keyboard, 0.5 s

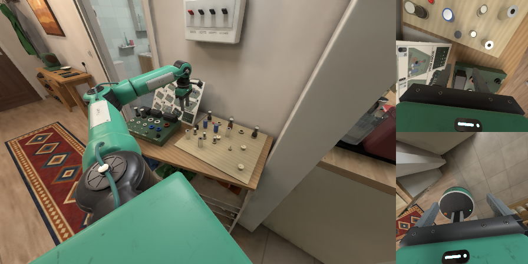R 507 315 73, 0 100 0, 62 0 -79, 110. L -77 389 694, 0 100 1, -41 1 -91, 49. Base. Head 52 40. Camera 565, 0 64 76, 100 0 0

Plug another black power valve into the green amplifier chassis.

L> d140 f1 s27 e4
